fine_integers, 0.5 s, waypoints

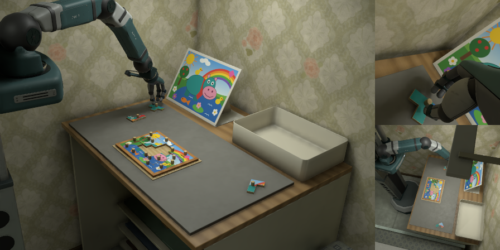R 649 349 53, 0 0 -100, 87 49 0, 25, tips 15 27 125, 21 66 126, 4 67 125. Camera -152 -1271 850, 46 77 -45, 86 -50 2
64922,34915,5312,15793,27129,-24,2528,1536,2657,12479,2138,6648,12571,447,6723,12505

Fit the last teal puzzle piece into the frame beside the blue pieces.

65124,34918,3732,15898,27115,-34,603,1540,3548,12483,2136,5582,12553,449,5813,12568
